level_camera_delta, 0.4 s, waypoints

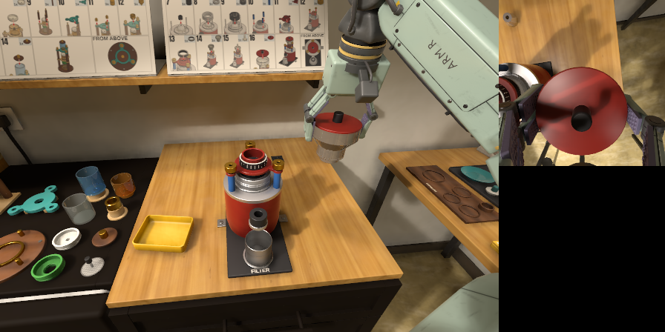R 170 218 433, 1 98 20, 100 0 -6, 91. Base. Head -1 35. Camera 475, 0 57 82, 100 0 0

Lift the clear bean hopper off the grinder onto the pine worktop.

R553577501500512500494 E500500
